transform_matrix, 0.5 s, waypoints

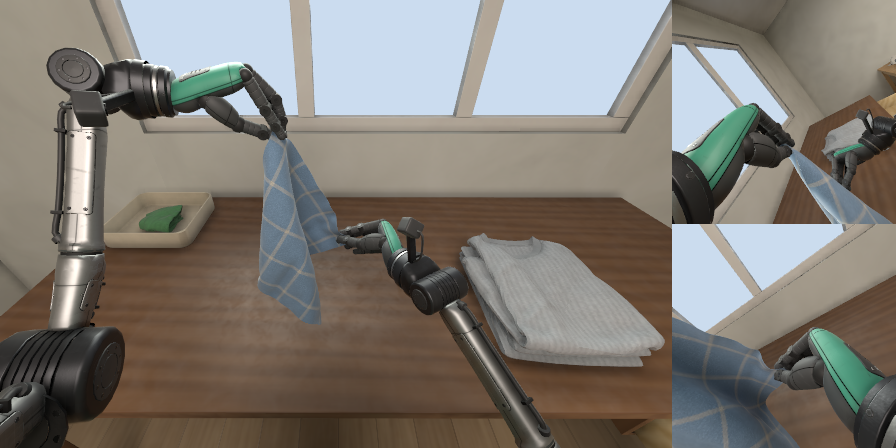R 563 -20 1014, 40 86 -32, 91 -40 7, 0, tips 14 38 126, 20 51 126, 4 51 126, -12 47 121, -28 49 109. L 528 84 1239, 20 -66 -73, -19 70 -69, 0, tips 13 -40 124, 22 -48 125, 4 -49 126, -13 -47 121, -28 -48 109. Base. Head 0 32. Camera 122 0 1368, 81 0 -59, 0 -100 0
right matrix: 0.067 0.912 0.404 0.563 0.319 -0.403 0.858 -0.020 0.946 0.072 -0.318 1.014; gripper: 0.000; thumb: 0.014 0.038 0.126; index: 0.020 0.051 0.126; middle: 0.004 0.051 0.126; ring: -0.012 0.047 0.121; little: -0.028 0.049 0.109
left matrix: -0.961 -0.194 0.196 0.528 -0.276 0.699 -0.660 0.084 -0.009 -0.688 -0.725 1.239; gripper: 0.000; thumb: 0.013 -0.040 0.124; index: 0.022 -0.048 0.125; middle: 0.004 -0.049 0.126; ring: -0.013 -0.047 0.121; little: -0.028 -0.048 0.109
base: 0.000 0.000 0.000
head: -0.002 0.559

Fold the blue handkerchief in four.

right matrix: 0.046 0.942 0.334 0.573 0.550 -0.303 0.779 -0.055 0.834 0.148 -0.531 1.035; thumb: 0.017 0.058 0.119; index: 0.020 0.041 0.122; middle: 0.005 0.046 0.124
left matrix: -0.978 -0.148 0.150 0.545 -0.211 0.699 -0.683 0.108 -0.004 -0.700 -0.714 1.218; thumb: 0.017 -0.056 0.118; index: 0.020 -0.039 0.121; middle: 0.005 -0.043 0.123; ring: -0.013 -0.046 0.121
